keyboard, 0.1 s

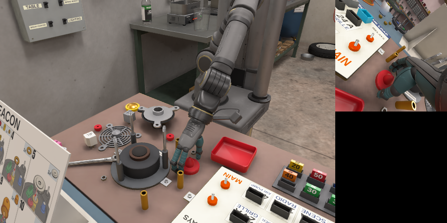R 48 451 479, 0 100 0, -71 0 -71, 64, tips 12 1 105, 20 77 105, 5 78 106. Base. Camera 470, -1 52 85, 100 2 0

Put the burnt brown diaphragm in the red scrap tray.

> a1 r19 x2 thumb 0 -2 0 index 1 1 0
